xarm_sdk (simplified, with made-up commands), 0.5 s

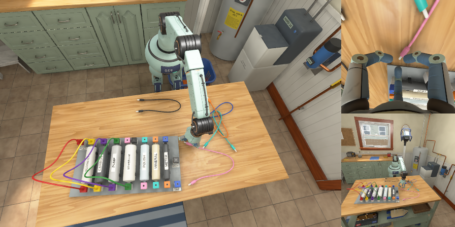R 643 -3 46, -6 -8 -100, 84 -54 -1, 26, tips 0 -21 133, 18 11 132, -18 11 133. Base. Camera 884 -197 937, -42 12 -90, 19 98 4
arm.set_servo_cartesian([643.3, -3.2, 45.8, -179.3, 5.6, 57.3])
arm.set_gripper_position(157)
arm.move_thumb(0.0, -21.2, 132.6)
arm.move_index(18.1, 10.6, 132.2)
arm.move_middle(-18.2, 10.6, 132.5)
base.move(0.0, 0.0, 0.0)

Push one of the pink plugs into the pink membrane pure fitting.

arm.set_servo_cartesian([668.6, -3.8, 17.2, -179.6, 5.2, 58.8])
arm.set_gripper_position(156)
arm.move_index(18.3, 10.9, 132.4)
arm.move_middle(-18.4, 10.8, 132.7)
